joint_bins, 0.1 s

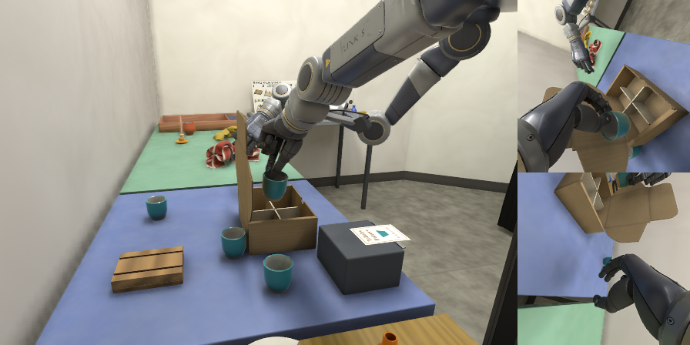R joints 16 42 -6 61 51 -77 -115, 658 -187 114, 62 4 -78, -4 100 2, 36, tips 15 21 124, 24 72 125, 6 72 125, -10 40 66, -21 40 60. L joints 49 96 -114 105 77 -20 -17, 504 105 163, 39 4 -92, -27 96 -7, 0, tips 15 -39 124, 24 -53 125, 7 -50 124, -10 -43 56, -22 -42 51. Torso joints 578. Base. Camera 398 721 374, 21 -93 -32, -98 -21 -1

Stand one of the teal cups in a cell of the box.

130 133 130 121 129 129 126 97 128 128 128 128 128 128 128 128 128 128 128 128 128 128 128 113 126 128 118 123 127 135 0 128 128 128 128 128 128 128 128 128 128 128 128 128 128 128 126 128 128 128
